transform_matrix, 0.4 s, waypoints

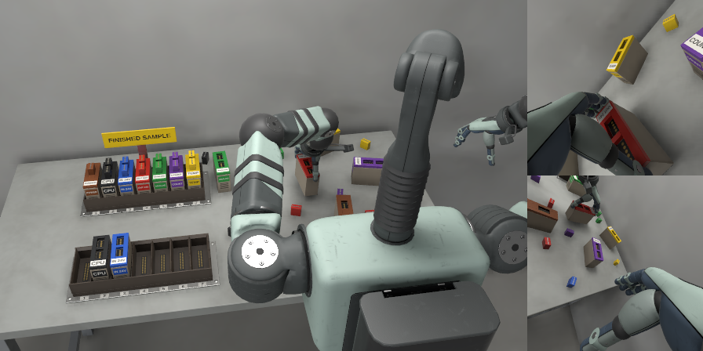R 454 -382 1071, 0 0 -100, 87 49 0, 81, tips 13 -10 103, 18 89 104, 3 90 105, -11 90 102. L 625 -10 932, 0 0 -100, -100 -6 0, 81, tips 14 15 101, 18 -94 101, 3 -93 104, -11 -93 101. Base. Camera -503 284 1873, 76 -11 -64, -15 -99 0
right matrix: -0.488 0.873 -0.005 0.454 0.873 0.488 0.001 -0.382 0.004 -0.003 -1.000 1.071; gripper: 0.081; thumb: 0.013 -0.010 0.103; index: 0.018 0.089 0.104; middle: 0.003 0.090 0.105; ring: -0.011 0.090 0.102
left matrix: 0.061 -0.998 -0.004 0.625 -0.998 -0.061 0.002 -0.010 -0.002 0.004 -1.000 0.932; gripper: 0.081; thumb: 0.014 0.015 0.101; index: 0.018 -0.094 0.101; middle: 0.003 -0.093 0.104; ring: -0.011 -0.093 0.101
base: 0.000 0.000 0.000

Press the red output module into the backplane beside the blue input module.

right matrix: -0.488 0.873 -0.003 0.452 0.873 0.488 0.000 -0.380 0.002 -0.003 -1.000 1.072
left matrix: -0.516 -0.856 -0.003 0.579 -0.856 0.516 -0.003 0.081 0.004 0.001 -1.000 0.965; thumb: 0.010 -0.013 0.105; index: 0.018 -0.077 0.106; middle: 0.003 -0.080 0.105; ring: -0.010 -0.085 0.103
